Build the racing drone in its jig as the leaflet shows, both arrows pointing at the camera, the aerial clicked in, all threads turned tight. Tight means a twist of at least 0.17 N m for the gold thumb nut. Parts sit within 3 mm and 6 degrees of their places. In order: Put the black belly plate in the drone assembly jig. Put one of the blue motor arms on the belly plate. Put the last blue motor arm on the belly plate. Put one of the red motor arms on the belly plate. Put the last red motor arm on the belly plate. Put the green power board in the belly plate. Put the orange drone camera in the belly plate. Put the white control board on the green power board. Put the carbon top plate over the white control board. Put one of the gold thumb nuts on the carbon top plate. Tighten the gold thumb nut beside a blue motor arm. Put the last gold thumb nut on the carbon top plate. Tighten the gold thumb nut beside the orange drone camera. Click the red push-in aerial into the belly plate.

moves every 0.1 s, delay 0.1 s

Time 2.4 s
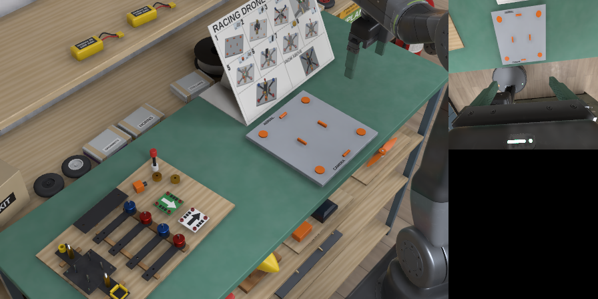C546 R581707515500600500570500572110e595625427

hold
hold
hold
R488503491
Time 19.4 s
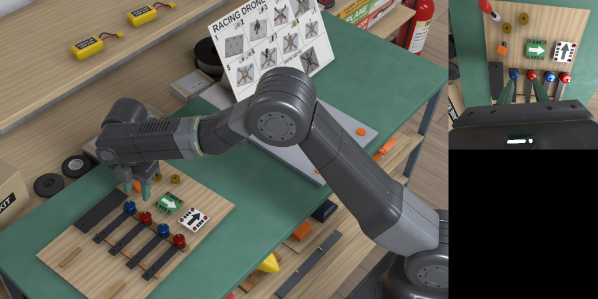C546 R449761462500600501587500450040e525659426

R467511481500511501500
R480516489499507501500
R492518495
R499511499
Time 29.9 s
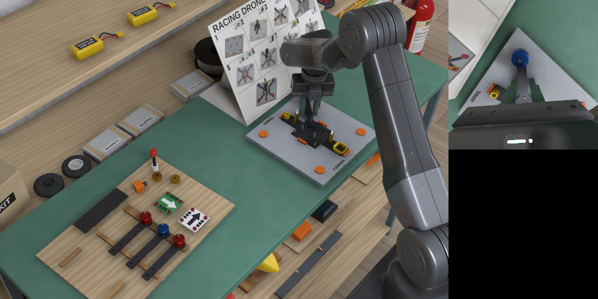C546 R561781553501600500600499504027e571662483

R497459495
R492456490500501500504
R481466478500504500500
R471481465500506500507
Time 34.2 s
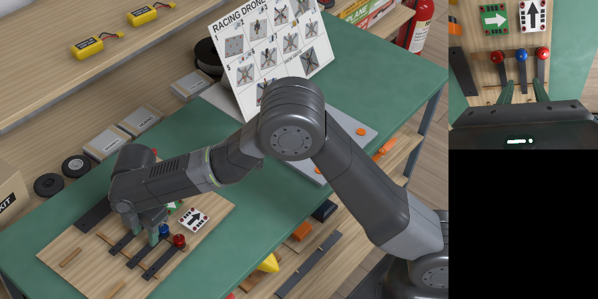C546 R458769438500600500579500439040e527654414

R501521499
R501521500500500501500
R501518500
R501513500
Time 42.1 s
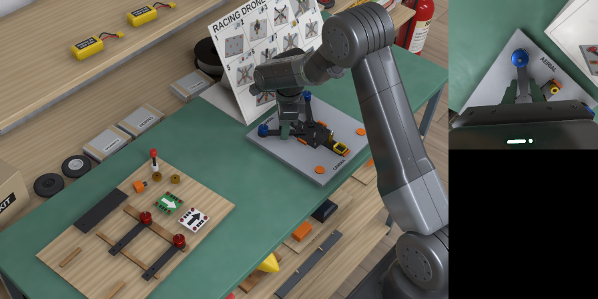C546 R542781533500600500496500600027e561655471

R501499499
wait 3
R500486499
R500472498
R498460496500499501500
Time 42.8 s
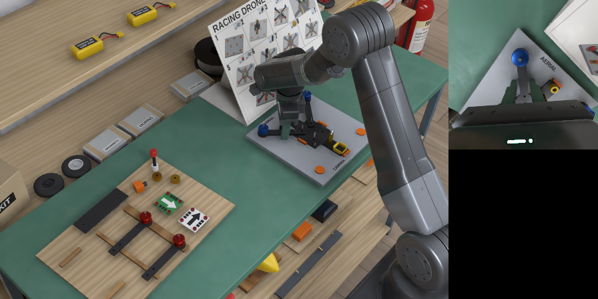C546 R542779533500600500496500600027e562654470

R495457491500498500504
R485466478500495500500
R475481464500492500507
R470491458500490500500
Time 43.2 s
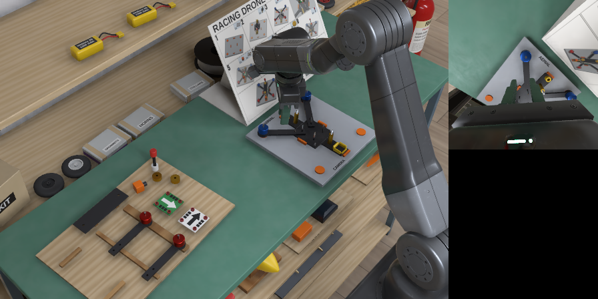C546 R539763528499600500493500600030e565646461

R470496456500489500504
R470498456500489500500
R469499456500489500500
R469499456500490500500
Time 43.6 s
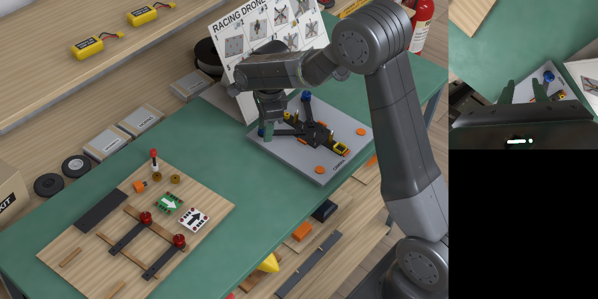C546 R525760510499600501477499597038e561641449

R470500456500490500500
R470500457499489500500
R470499457499489501503
R470499457500490501500
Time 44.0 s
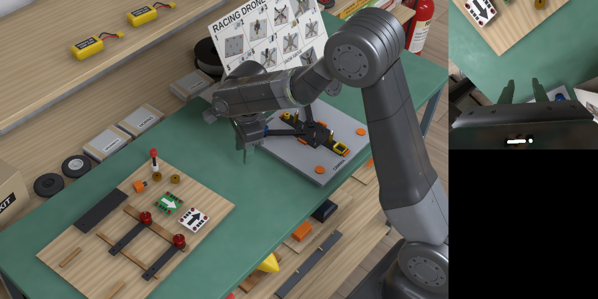C546 R512760491500600501462500592038e556639439

R470499456500490500500
R470500456499489500500
R470500457499489500500
R470499457500489500500
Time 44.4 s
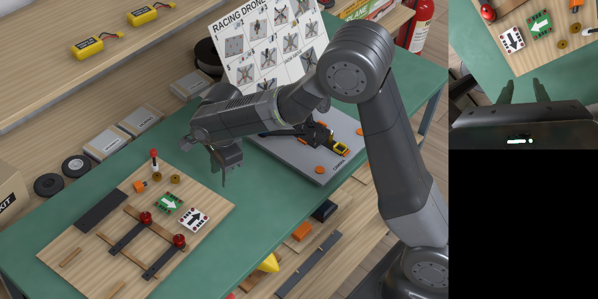C546 R498760472500600500447500585041e551639429

R470499457500490501500
R470499457499490501500
R470499457499489500500
R471501457500489500500
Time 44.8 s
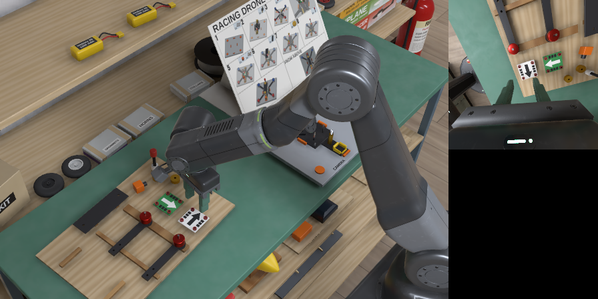C546 R484760454500600500435500576041e545640421

R471503458500490501500
R474506462499491501500
R479511468499492500500
R487516480
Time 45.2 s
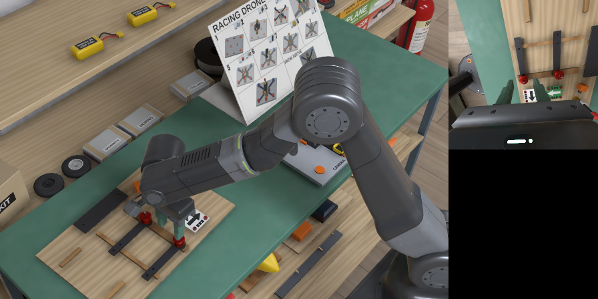C546 R471762436500600500424500565041e538644412

R495517491500498501500
R500511498
hold
hold
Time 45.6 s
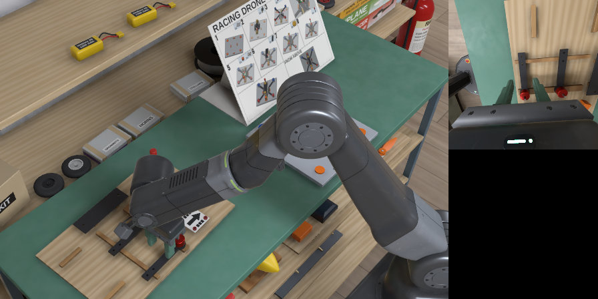C546 R467769431500600500421500561041e533648410

hold
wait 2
R502499501
R502499502
hold
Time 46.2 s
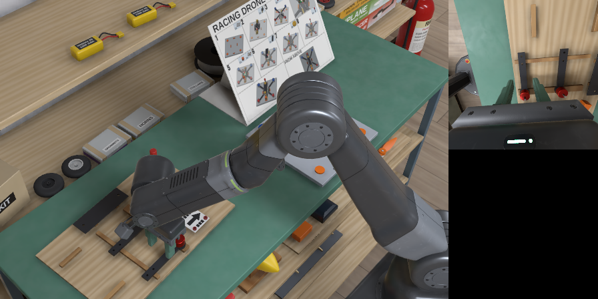C546 R467769431499600500421500561041e533648410

hold
hold
R501507499500500500488
R502516499
R502521500
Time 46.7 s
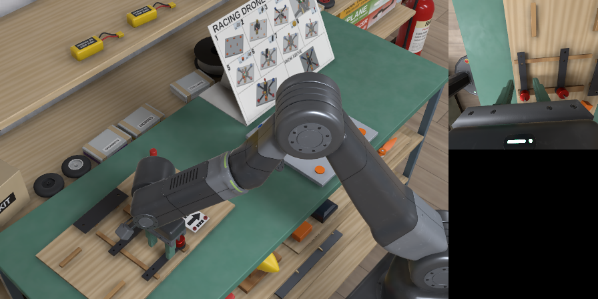C546 R467771431499600500421500561041e532648410

R502521500
R502518500
R501514500
R501507500
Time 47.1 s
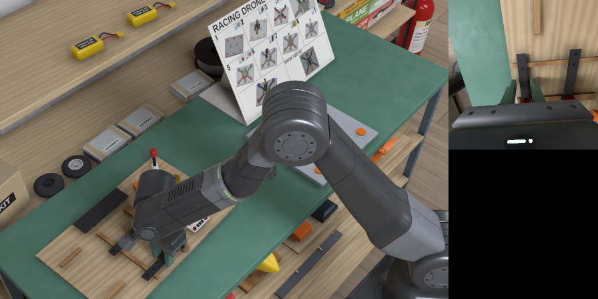C546 R467780431500600500421500561029e528653410

R501503500
hold
hold
R502499500500500500471
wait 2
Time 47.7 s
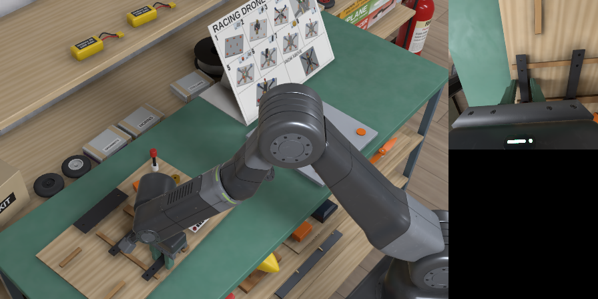C546 R467781431500600500421500561029e526654410

hold
hold
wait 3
R501485500
R502471501500501500500
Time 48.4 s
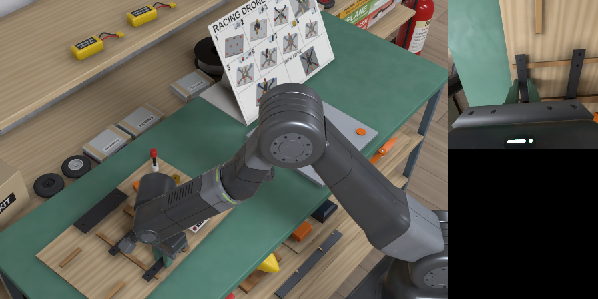C546 R467781431500600500421500561017e527654410

R508460506500503500500
R515458513500505500500
R526465523500507500500
R535478531500508500500
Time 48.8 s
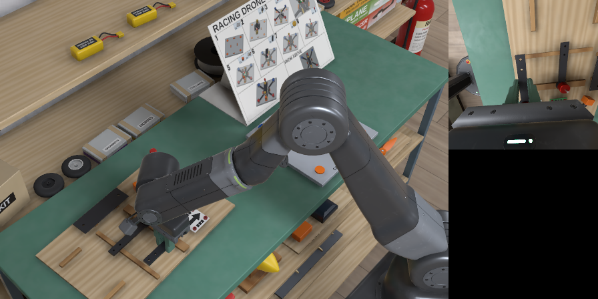C546 R470766434499600500423500564017e536646411

R539489536500509499500
R540495537500509499500
R541498537500508500500
R542499536500508500500
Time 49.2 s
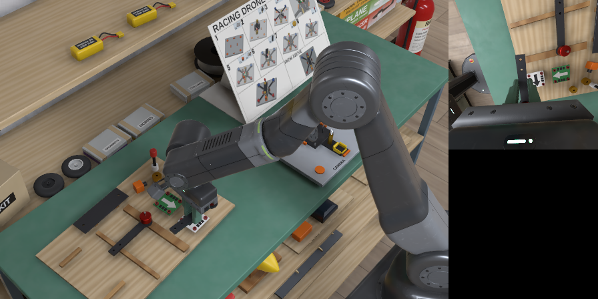C546 R486760448500600500433500574017e547639418

R541499536501509500500
R541499537501509499500
R541499537500509499500
R541499537500509500500
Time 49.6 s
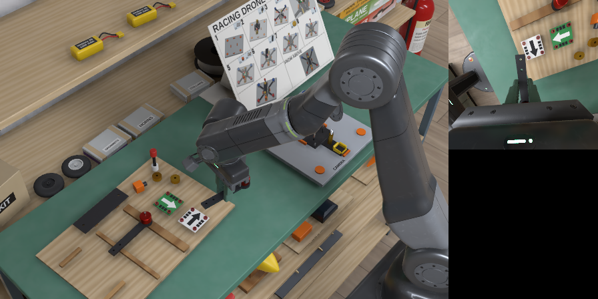C546 R504760464500600500443500582017e556635425

R540499537501508500500
R541499536501508499500
R541500536501509499500
R541499537501509500500
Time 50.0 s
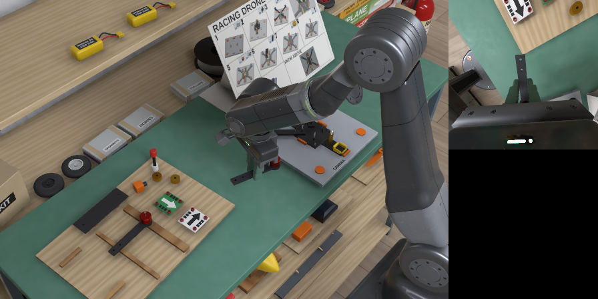C546 R521760480500600500454500589017e563634432

R541499537500508500500
R540499536500508499500
R540500536501509499500
R540500537501509500500
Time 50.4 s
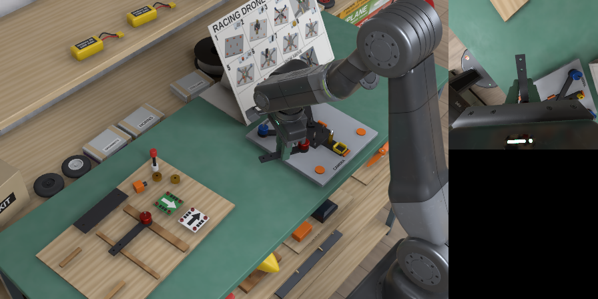C546 R539760496499600499465500594017e570634440

R541499537500509500500
R541499536500509499500
R540499536501508499500
R540500536501508499500
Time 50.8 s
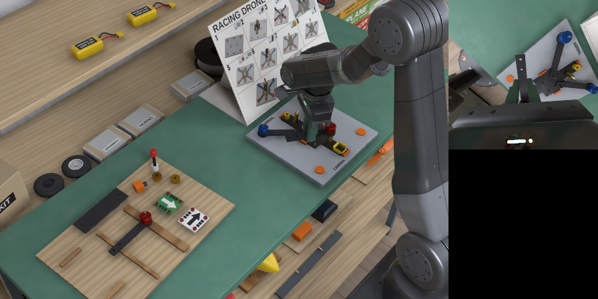C546 R557760512499600499479501598017e576636449

R540502536500509500500
R539505535500509500500
R534510531501507499500
R527516524501506499500
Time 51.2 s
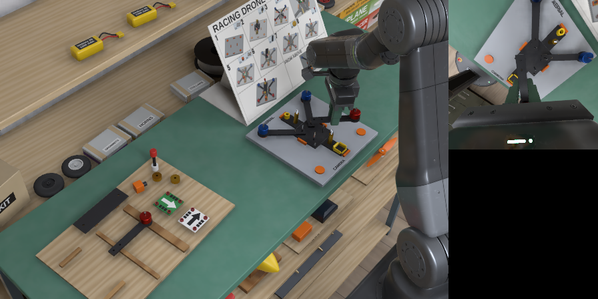C546 R574761527499600499492501600017e582640460

R515521513
R505521504
R500512499
R500503498
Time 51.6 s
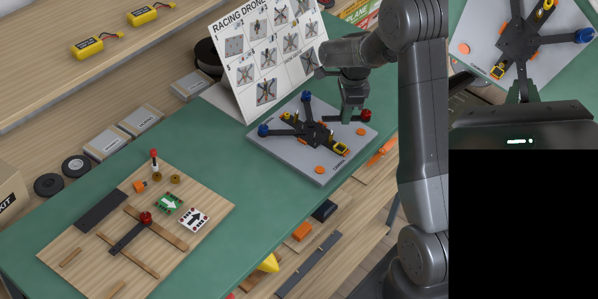C546 R582770535500600500497500600017e584645469

hold
hold
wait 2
R499499498
hold
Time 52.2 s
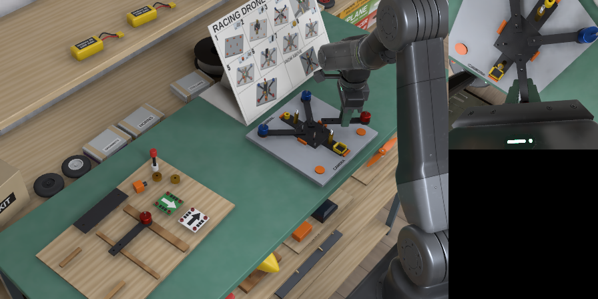C546 R582771535500600500497500600017e584646470

R499499498
hold
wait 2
R501500498
R501502498
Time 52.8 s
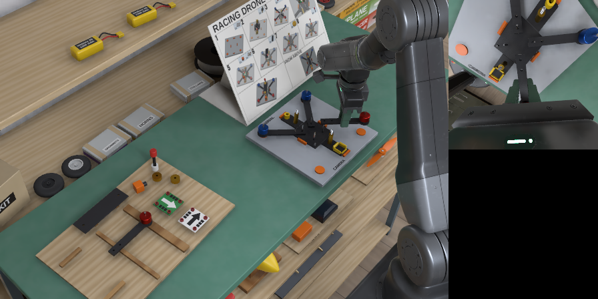C546 R582771534500600500497500600017e584646470

R501503498
R501504499500501500500
R501504499
R500504498
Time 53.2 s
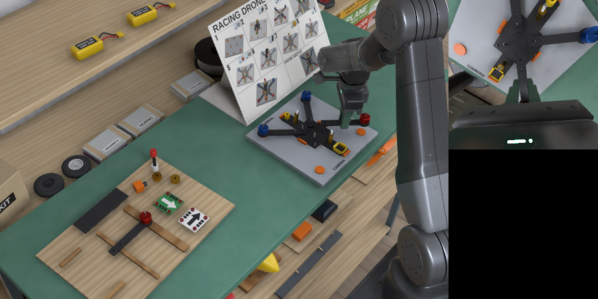C546 R582773534500600500497500600017e583647471

R500504498
R500504499
R500504499
R500504499
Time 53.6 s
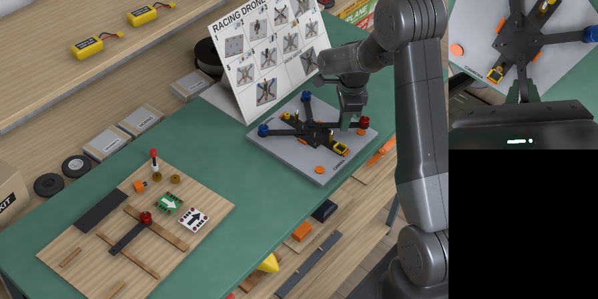C546 R582775534500600500498500600017e583648472

R500504498
R500503498
R500503498
R501504499
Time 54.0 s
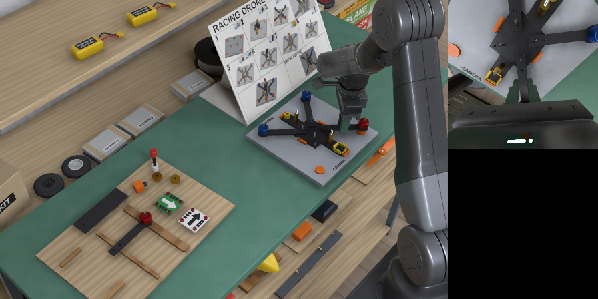C546 R582777534500600500498500600017e583649473

R501504499
R500504499
R500504498
R500504498
